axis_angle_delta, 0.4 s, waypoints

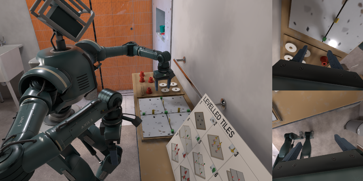R 319 -286 129, -1 0 -100, 16 -99 0, 110. L 471 297 88, -3 15 -99, -92 -40 -3, 68. Base. Camera 494 -786 635, -16 87 -46, 99 15 -5

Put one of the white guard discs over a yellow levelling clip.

right position: 0.0 0.0 0.0
left position: 1.5 6.5 -0.3; rotation: -0.37 -0.28 0.89 26.3
base: 0.0 0.0 0.0
